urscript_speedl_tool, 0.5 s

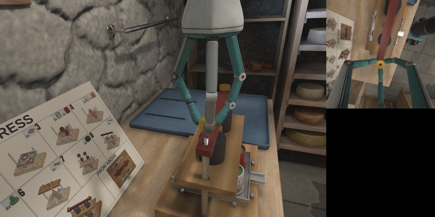R 65 187 325, 0 100 0, 79 0 -62, 22, tips 0 -18 198, 14 9 198, -16 9 199. Base. Camera 453, -3 43 90, 100 6 0

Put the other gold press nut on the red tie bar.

speedl(in_tool([0.004, -0.001, 0.000, 0.00, 0.00, 0.00]), a=5)
rq_move(244)
set_thumb([0.000, 0.000, 0.000])
set_index([0.000, 0.000, 0.000])
set_middle([0.000, 0.000, 0.000])
set_base([0.000, 0.000, 0.000])
